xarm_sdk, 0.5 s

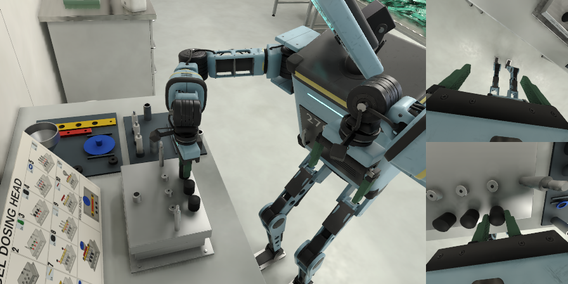R 523 -179 918, 0 0 -100, -23 -97 0, 32. L 361 176 1122, -1 0 -100, 0 -100 0, 110. Base. Camera 882 387 1612, -48 -59 -65, -82 57 8
right.set_servo_cartesian([522.6, -179.2, 918.1, 179.8, -0.1, -13.2])
right.set_gripper_position(249)
left.set_servo_cartesian([361.2, 175.6, 1122.1, -179.9, 0.5, 0.1])
left.set_gripper_position(850)
base.move(0.0, 0.0, 0.0)

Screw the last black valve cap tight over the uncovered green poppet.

right.set_servo_cartesian([522.5, -179.3, 918.0, 180.4, 0.5, -73.6])
right.set_gripper_position(180)
left.set_servo_cartesian([361.3, 175.5, 1122.1, -179.9, 0.5, 0.1])
